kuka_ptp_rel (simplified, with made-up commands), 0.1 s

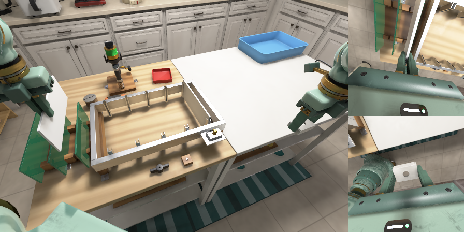R joints 104 40 -99 89 127 -104 41, 528 -246 183, 1 0 -100, 64 -77 1, 55. L joints 99 100 -83 126 137 -121 107, 297 440 229, 0 1 -100, 64 -77 -1, 5. Torso joints 326. Base. Camera 132 6 543, 63 23 -74, 33 -94 -1

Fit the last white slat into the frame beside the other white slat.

R: GRIP(45.1)
L: PTP_REL {A1 -1.28, A2 -4.28, A3 0.98, A4 -0.37, A5 -0.45, A6 0.41, A7 3.66}
L: GRIP(0.3)
